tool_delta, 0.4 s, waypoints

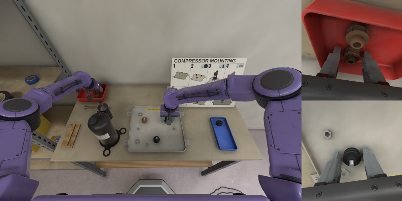R 98 648 363, 0 100 0, -100 0 0, 45. L -370 643 593, 0 90 44, -100 0 -1, 45. Base. Head 0 52. Camera 665, 0 79 62, 100 0 0

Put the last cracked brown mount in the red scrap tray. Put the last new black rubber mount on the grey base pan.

R500494459 L483494460 B500500500 E501499
